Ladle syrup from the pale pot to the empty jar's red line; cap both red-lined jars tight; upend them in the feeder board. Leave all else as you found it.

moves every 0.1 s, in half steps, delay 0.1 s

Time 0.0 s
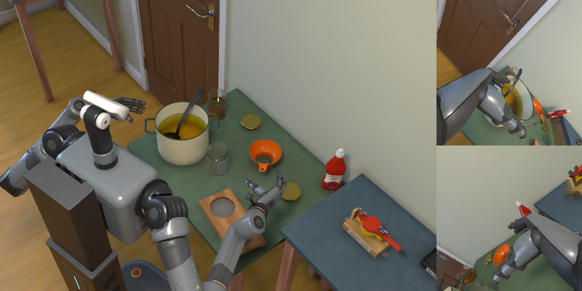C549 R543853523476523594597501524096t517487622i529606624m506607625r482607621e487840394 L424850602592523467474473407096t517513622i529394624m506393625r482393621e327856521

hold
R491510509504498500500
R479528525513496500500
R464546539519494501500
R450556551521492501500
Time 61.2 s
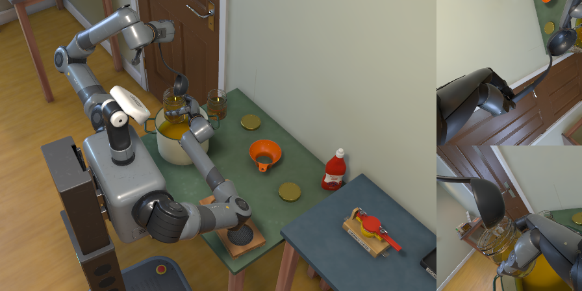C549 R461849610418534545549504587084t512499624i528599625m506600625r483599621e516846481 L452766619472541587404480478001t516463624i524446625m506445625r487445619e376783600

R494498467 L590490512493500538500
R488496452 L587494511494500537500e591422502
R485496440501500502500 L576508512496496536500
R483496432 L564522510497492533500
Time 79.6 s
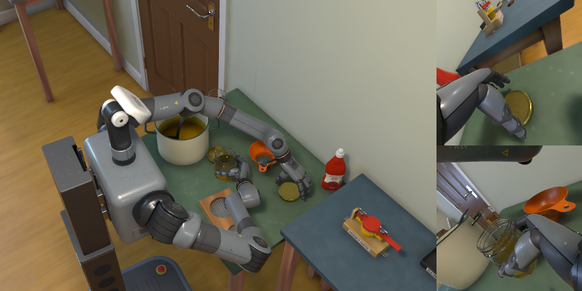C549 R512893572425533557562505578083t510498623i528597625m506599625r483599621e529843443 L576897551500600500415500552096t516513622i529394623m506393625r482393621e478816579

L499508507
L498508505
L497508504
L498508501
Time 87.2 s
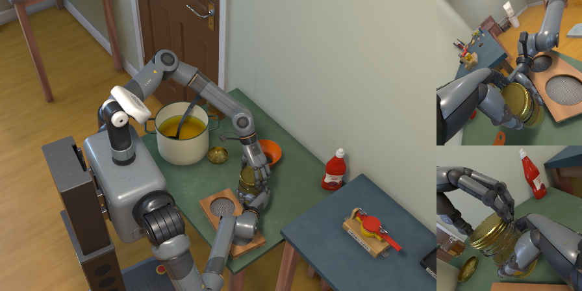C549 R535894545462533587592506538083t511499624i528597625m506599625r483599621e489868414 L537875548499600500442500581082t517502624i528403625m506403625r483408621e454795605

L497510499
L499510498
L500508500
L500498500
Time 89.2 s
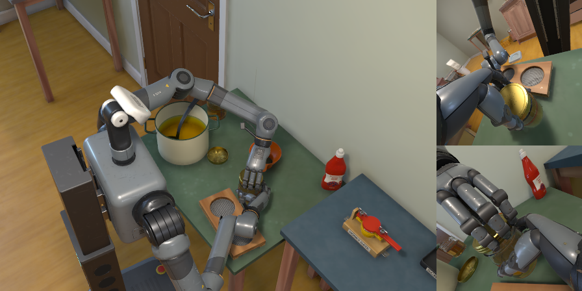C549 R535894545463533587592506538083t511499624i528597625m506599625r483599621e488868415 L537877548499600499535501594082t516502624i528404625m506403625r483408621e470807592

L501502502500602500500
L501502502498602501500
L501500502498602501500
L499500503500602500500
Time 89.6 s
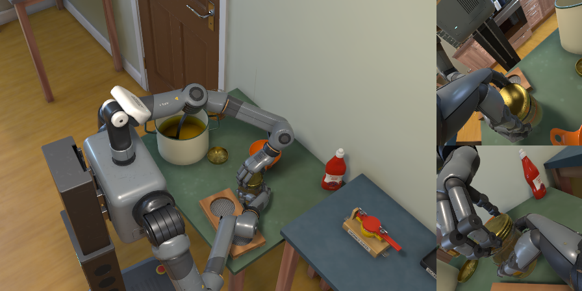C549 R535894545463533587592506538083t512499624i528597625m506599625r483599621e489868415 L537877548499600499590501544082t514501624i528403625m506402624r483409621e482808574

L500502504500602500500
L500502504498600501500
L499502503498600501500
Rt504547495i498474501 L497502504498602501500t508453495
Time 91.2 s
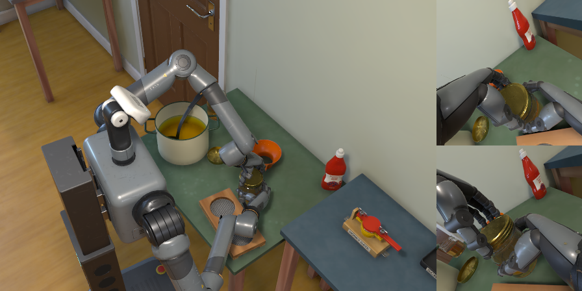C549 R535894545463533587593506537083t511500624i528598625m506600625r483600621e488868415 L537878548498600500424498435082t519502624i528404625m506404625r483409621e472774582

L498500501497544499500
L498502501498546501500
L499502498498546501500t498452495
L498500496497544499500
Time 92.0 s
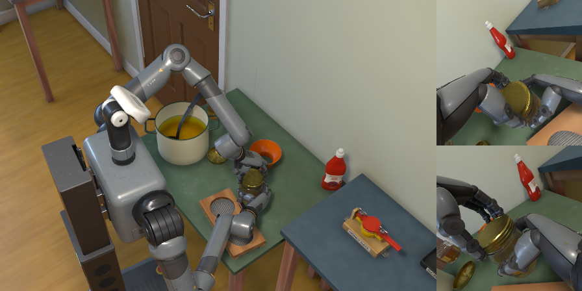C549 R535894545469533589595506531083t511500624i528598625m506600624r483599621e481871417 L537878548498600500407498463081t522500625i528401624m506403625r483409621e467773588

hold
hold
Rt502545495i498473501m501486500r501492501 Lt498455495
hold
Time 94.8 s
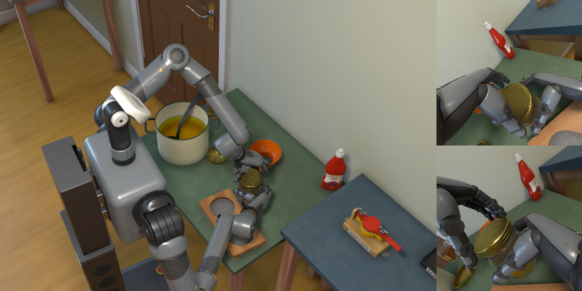C549 R536894545468533589595506532096t517487622i529603625m506607624r482607621e482871417 L537878549498600500406498465096t517513622i529394623m506393625r482393621e467773588

Ri501505498
R503496496500498500500i500502499 L500492500
R507488483500496500500 L500474500502498499500
R510480472 L502460499503496501500
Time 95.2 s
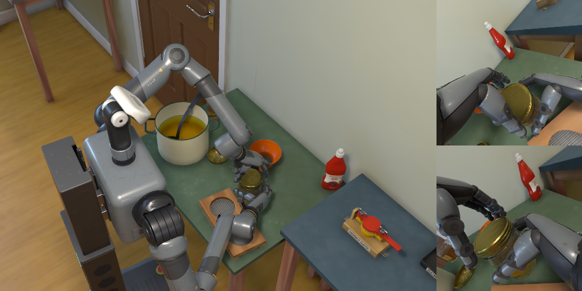C549 R536894544467533588594506532096t517487622i529607623m506607624r482607621e483870416 L537877549498600500406498465096t517513622i529394623m506393625r482393621e466773588

R515472463 L501454497503496501500
R517470459 L501460497
R515472463500502500500 L500478500
R511480474
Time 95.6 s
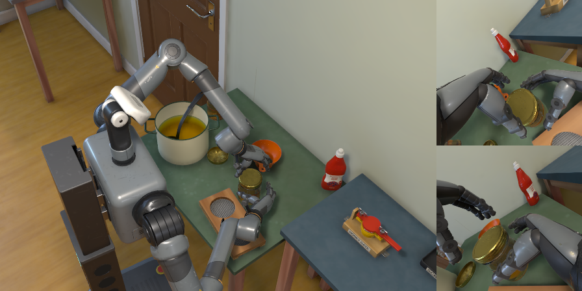C549 R538889537466534588594506534096t517487622i529606623m506607624r482607621e487865408 L537868548498600502407499463096t517513622i529394623m506393625r482393621e464768588

R507490487
hold
hold
hold
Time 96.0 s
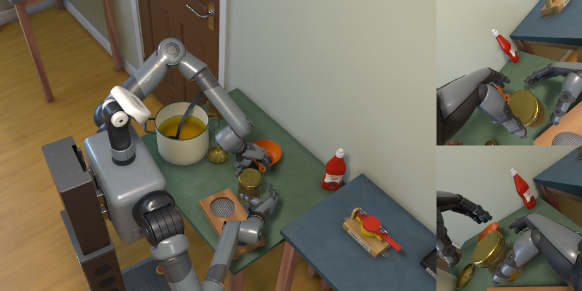C549 R540886533467534588594506533096t517487622i529606623m506607624r482607621e488863405 L537868548498600502407499463096t517513622i529394623m506393625r482393621e463768588

hold
hold
hold
hold
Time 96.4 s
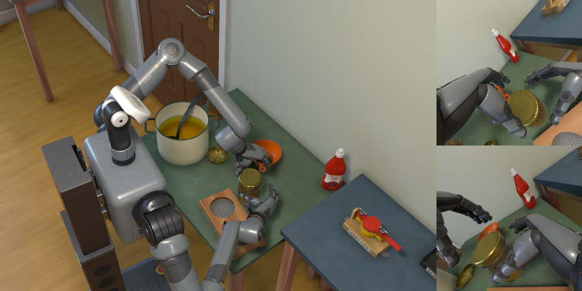C549 R540886533467534588594506533096t517487622i529606623m506607624r482607621e488863405 L537868549498600502407499463096t517513622i529394623m506393625r482393621e463768588

R500500500 L497502508500488500500t499496502i499509502m500504500r500504500
L494506519499476498500t499491502i499515502m500510500r501510500
L491508525499468498500t500489501i499515501m500511500r501511500
L488506529500464500500t500488501i499511500m500511500r501511500
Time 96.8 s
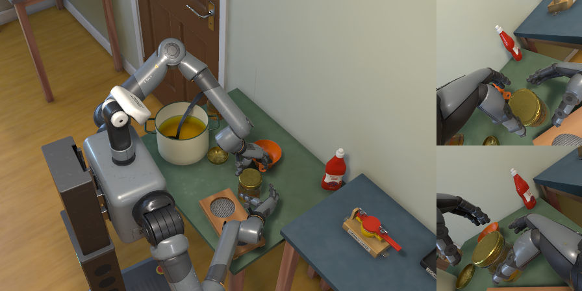C549 R540886533467534588594506533096t517487622i529606623m506607624r482607621e488863405 L537868550498600501411499455092t517509623i528403625m506398625r482398621e464768588

L484506533500462500500t500489500i499510500m500512500r501511500
R500500500 L479508538500462500500t500489500i499511500m500512500r501511500
L477510542502462499500t500490500i499510500m500512500r501511500
L473512543502462499500t500490500i500504500m500511500r501511500
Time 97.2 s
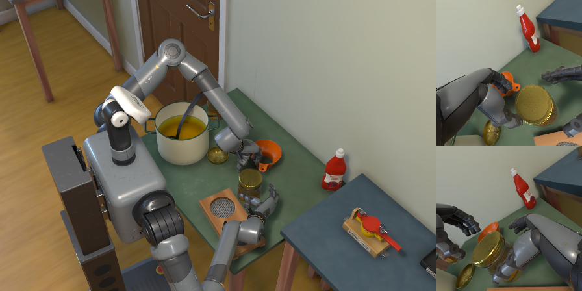C549 R540886533467534588594506533096t517487622i529606623m506607624r482607621e488863405 L533870557498600499427498432062t517494624i527418625m506413625r484413621e463769589

L469516545502460499500t500492500i500503500m500505500r500505500e497502504
L469518548500460500500t500498500m500503500r500504500
R500500500 L468520546500462500500t500498500
L464524548503462501500t500498499i500502499m500502499
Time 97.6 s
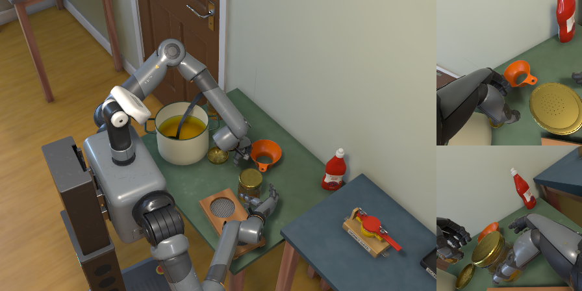C549 R540886534467534588594506533096t517487622i529606623m506607624r482607621e488863405 L527873567499600499450499414045t517484624i526424625m506423625r485422621e463770590

L464528548503462501500t500491499i500505499m500504499
L466532547502462499500t500499500i500499500m500501500
L466538543500462500500m500499500
L467540540500460500500
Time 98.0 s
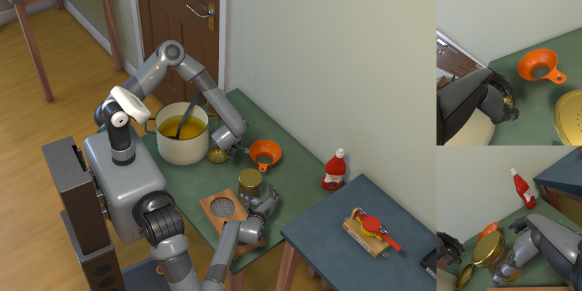C549 R540886534467534588594506533096t517487622i529606623m506607624r482607621e488863405 L519880577500600500476500403037t517479623i526427624m506426624r485423621e462774593

L468546537502460499500m500499500
L468552535503462501500
L473550526501468502500
L479542520500474500500
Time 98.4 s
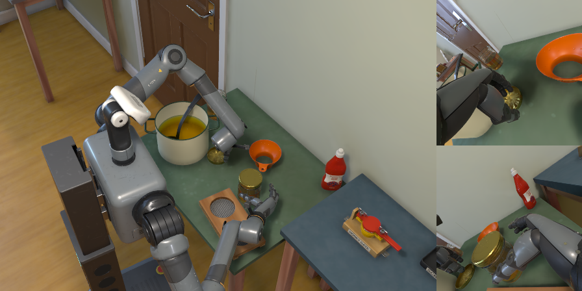C549 R540886534467534588594506533096t517487622i529606623m506607624r482607621e488863405 L512890586500600500506500400042t517482624i526424625m506424624r485423621e463781596

L488526511
L495508503500496500500
hold
hold
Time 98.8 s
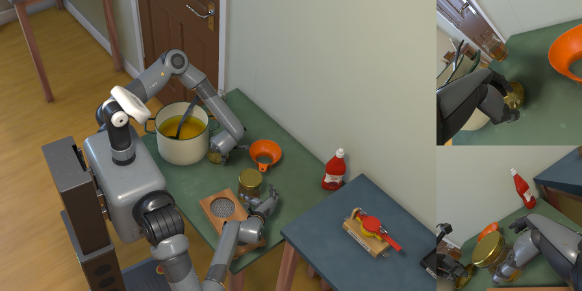C549 R540886534467534588594506533096t517487622i529606623m506607624r482607621e488863405 L509896589500600500518500402042t517482624i526424625m506424624r485423621e463786596

L502500499t500497500i500503500m500502500r500503500
L502506499t500495500i500505500m500504500r500505500
L502510499t500495500i500505500m500504500r500505500
L502510499t500495500i500505500m500504500r500506500
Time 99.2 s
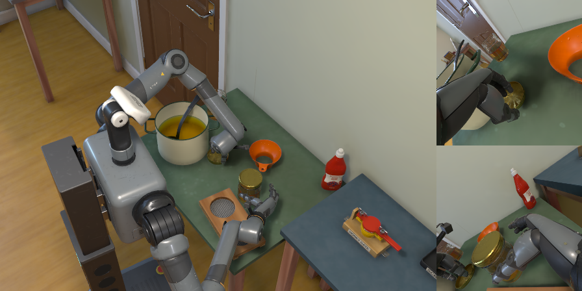C549 R540886534467534588594506533096t517487622i529606623m506607624r482607621e488863405 L509896588500600500518500402037t517480624i526426625m506426624r485426621e464786596

L502510499t500496500i500504500m500504500
L502510499502502499500t500495499m500501500
L502512499t501485496i499508498m500504499
L500512500t500497499i500502499m500501500
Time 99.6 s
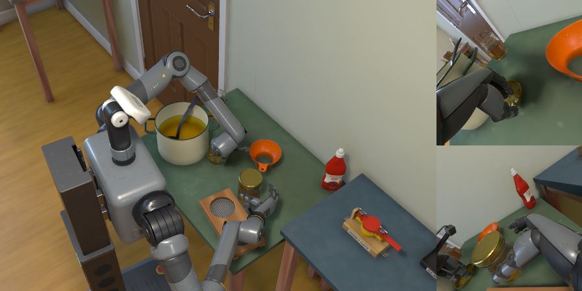C549 R540886534467534588594506533096t517487622i529606623m506607624r482607621e488863405 L510898588500600500517500401027t517475624i525432625m506430624r486432621e465788596

L498512501t500492499i500505499m500503500
L500510500t499508502i500496501m500500501
L500510500
L500510500
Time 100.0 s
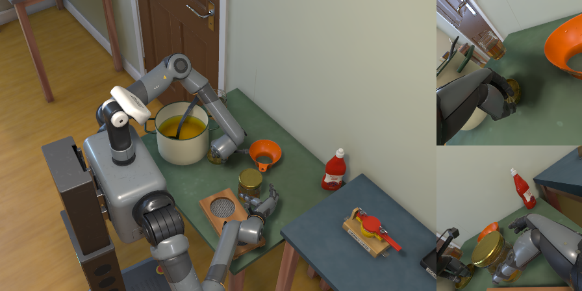C549 R540886534467534588594506533096t517487622i529606623m506607624r482607621e488863405 L510901588500600501517501401016t517467622i525436624m506433624r486432621e466789595

L500512500
L500512500
L499512498
L499510498e506502495
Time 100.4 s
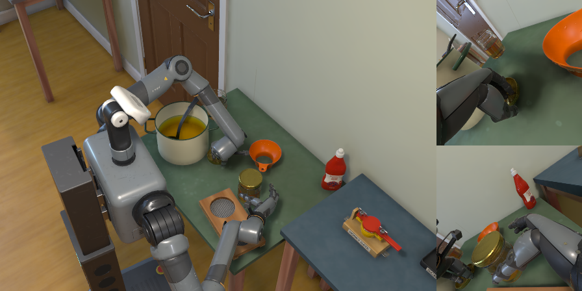C549 R540886534467534588594506533096t517487622i529606623m506607624r482607621e488863405 L510903589500600501517501401026t517474624i525432624m506432625r486432621e466791595

L500508500
L500500500
hold
hold
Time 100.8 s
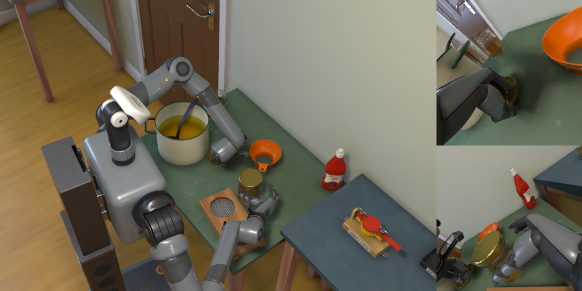C549 R540886533467534588594506533096t517487622i529606623m506607624r482607621e488863405 L510904588500600501517501401026t517474624i525432624m506432625r486432621e467791594

hold
hold
L500500500
Lt500495500i500503500m500505500r500505500
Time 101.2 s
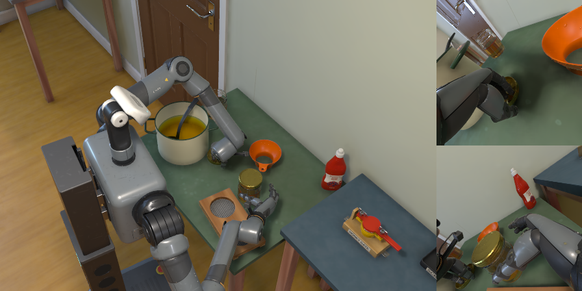C549 R540886534467534588594506533096t517487622i529606623m506607624r482607621e488863405 L510904588500600501517501401026t517474624i525432624m506432625r486432621e467791594

L500498500t500494500i500504500r501506500
Lm500506500r501506500
Lt500495500i500504500m500506500r501506500
Lt500496500i500504500m500506500r501506500
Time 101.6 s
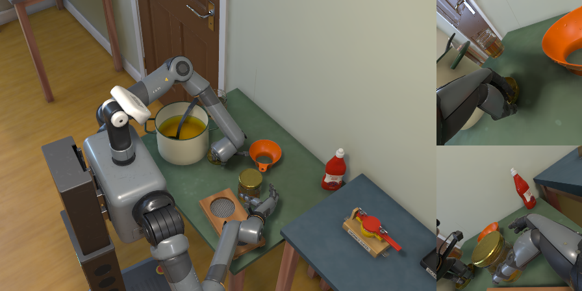C549 R540886534467534588594506533096t517487622i529606623m506607624r482607621e488863405 L510904588500600501517501401016t517469624i525436624m506437625r486438621e467791594

Lt500496500i500504500m500506500r501506500
Lt500496500i500504500m500506500r501506499
Lt500496500i500504500m500506500r500505499
Lt500495500i500504500
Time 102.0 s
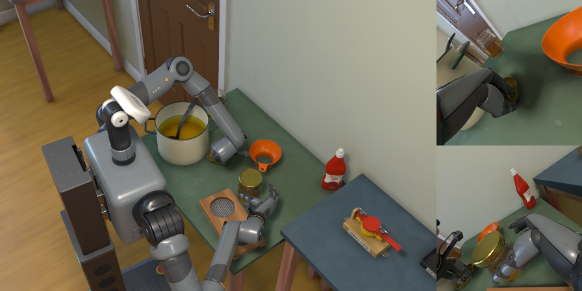C549 R540886534467534588594506533096t517487622i529606623m506607624r482607621e488863405 L510904588500600501517501401006t517465624i525440625m506445625r487445621e467791594

Lt500498499i500501499m500501499r500503500
Lt501491497i500504498m500502498r500501500
Lt502485494i499508497m500503498r500502499
Lt502482493i499510497m500504498r500503499
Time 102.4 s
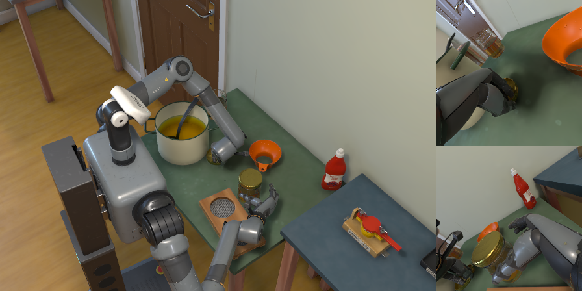C549 R540886534467534588594506533096t517487622i529606623m506607624r482607621e488863405 L510904588500600501517501401001t517463624i525442624m506448624r487447621e467791594

hold
Li499510496
hold
R499490503503500501500 L504494498
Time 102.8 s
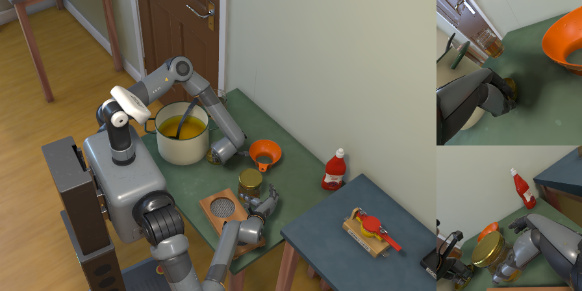C549 R540886534467534588594506533096t517487622i529606623m506607624r482607621e488863405 L510904588500600501517501401000t517462623i524442624m506449624r487448621e467791594

R497466508505500502500 L513480495
R493440513511500503500 L520466492496498500500
R490420516516498505500 L523452488488494499500r500504498
R488412520521498505500 L519440485482490500500
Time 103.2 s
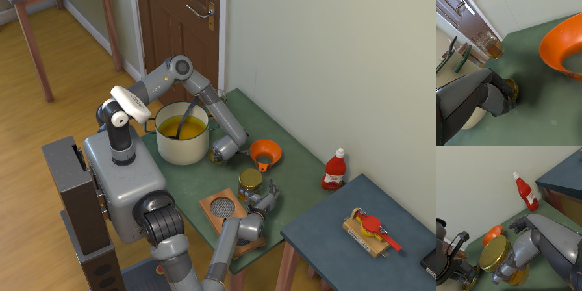C549 R540879535467529590594506533096t517487622i529606623m506607624r482607621e488863405 L512900587500600499517499401000t517461623i524442624m506449624r487447621e467789594

R490410519526500507500 L515434481476488501500
R488420515529498508500 L514434479470486502500
R487436509531498508500 L514432475465484502500
R488456504534498509500 L516428471464484501500
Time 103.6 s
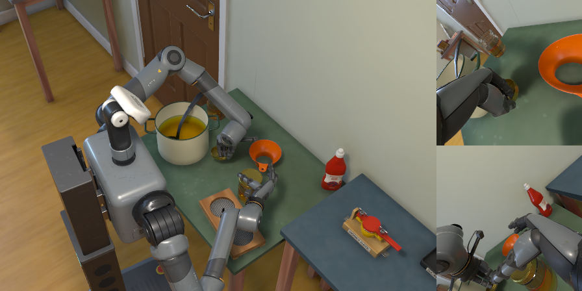C549 R537860539464511593593505535096t517487622i529606623m506607624r482607621e488864407 L516887583501598482526482405000t517461623i524442624m506449624r487448621e460783599

R490476498535498511500 L519426467466484500500
R489492497535498511500 L521424462468484499500
R490504498535498511500 L522422459467482497500
R491508500534498509500 L523424458464482496500
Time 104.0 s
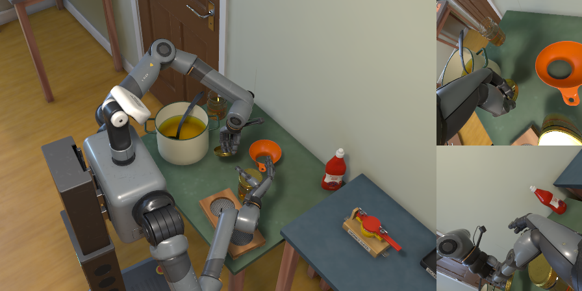C549 R535853539463485592593502538096t517487622i529606623m506607624r482607621e486865408 L520870574505590458536459416000t517461623i524442624m506449624r487448621e453780603

R490510503534498509500 L524426460466484495500
R489506508532498510500 L524430460465484493500
R489500510527498508500 L523436458465484493500
R491498509519498506500 L523442458467484493500
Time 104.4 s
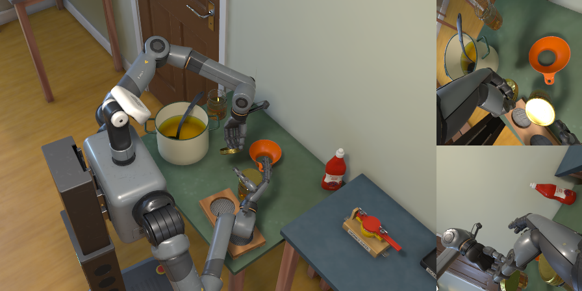C549 R533854540464460584592499539096t517487622i529606623m506607624r482607621e489866411 L525853565515576437543438435000t517461623i524442624m506449624r487448621e448780605

L524448460468484490500t501485494
R499500503503500501500 L524456463468484490500
L522466464473488492500
L517476473481490494500e498502501
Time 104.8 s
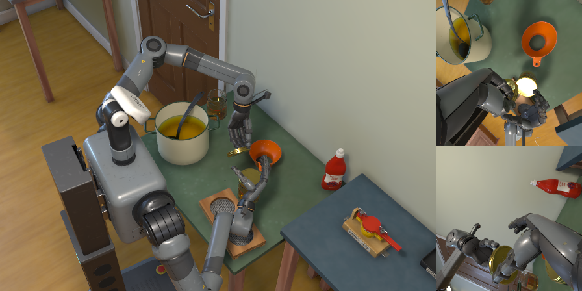C549 R532853541465451580592499539096t517487622i529606623m506607624r482607621e489867414 L531841556528558423544421457000t517461623i524442624m506449624r487448621e445782607

L510490486489494497500
hold
hold
hold
